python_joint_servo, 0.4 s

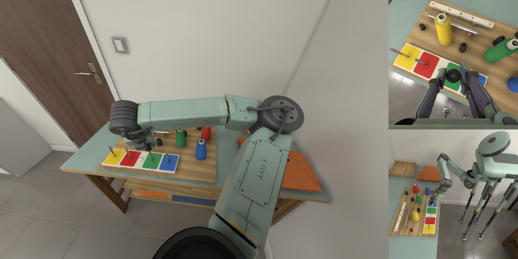R joints 35 110 -73 133 -94 84 82, 600 237 915, 47 17 -87, 35 -94 0, 30. Torso joints 571. Base. Camera 241 7 1311, 76 7 -64, 9 -100 0
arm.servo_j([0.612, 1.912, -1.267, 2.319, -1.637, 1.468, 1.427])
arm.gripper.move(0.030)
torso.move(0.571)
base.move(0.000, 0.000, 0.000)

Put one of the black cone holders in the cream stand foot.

arm.servo_j([0.597, 1.904, -1.315, 2.328, -1.666, 1.460, 1.441])
arm.gripper.move(0.024)
